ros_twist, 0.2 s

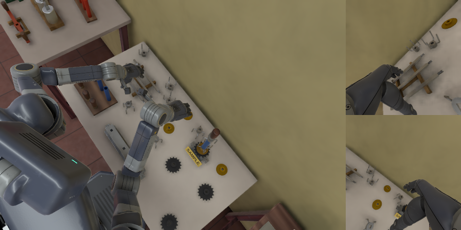R 476 67 1014, 0 0 -100, 100 0 0, 96, tips 15 -12 123, 21 106 124, 4 106 125, -13 107 122, -28 104 102. L 495 387 828, 1 15 -99, -100 4 0, 96, tips 15 12 123, 21 -106 124, 4 -106 125, -13 -107 122, -28 -104 102. Base. Camera 162 -175 1946, 31 24 -92, 78 -62 10

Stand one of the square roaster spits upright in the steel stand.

right_twist: {linear: {x: 0.000, y: 0.000, z: 0.000}, angular: {x: 0.00, y: 0.00, z: 0.00}}
right_gripper: {position: 0.096}
right_thumb: {thumb_x: 0.000, thumb_y: 0.000, thumb_z: 0.000}
right_index: {index_x: 0.000, index_y: 0.000, index_z: 0.000}
right_middle: {middle_x: 0.000, middle_y: 0.000, middle_z: 0.000}
right_ring: {ring_x: 0.000, ring_y: 0.000, ring_z: 0.000}
right_little: {little_x: 0.000, little_y: 0.000, little_z: 0.000}
left_twist: {linear: {x: -0.001, y: 0.062, z: -0.044}, angular: {x: 0.07, y: 0.03, z: 0.03}}
left_gripper: {position: 0.096}
left_thumb: {thumb_x: 0.000, thumb_y: 0.000, thumb_z: 0.000}
left_index: {index_x: 0.000, index_y: 0.000, index_z: 0.000}
left_middle: {middle_x: 0.000, middle_y: 0.000, middle_z: 0.000}
left_ring: {ring_x: 0.000, ring_y: 0.000, ring_z: 0.000}
left_little: {little_x: 0.000, little_y: 0.000, little_z: 0.000}
cmd_vel: {linear: {x: 0.000, y: 0.000}, angular: {z: 0.00}}
